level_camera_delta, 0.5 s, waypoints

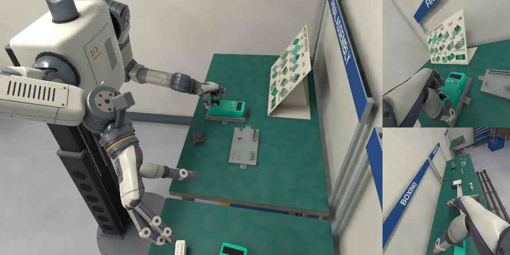R -62 459 299, 81 56 -15, -33 23 -92, 96, tips 15 -12 123, 21 106 124, 4 106 125, -13 107 122, -28 104 102. L 39 853 1076, 29 96 1, -77 24 -59, 22, tips 16 -21 106, 16 -74 107, 6 -43 73, -10 -40 65, -21 -39 59. Camera 961, -6 68 73, 100 9 0

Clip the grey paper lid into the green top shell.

R500500500 L469502463516565498502t500502500i500499500m500500501r500500501l500500500
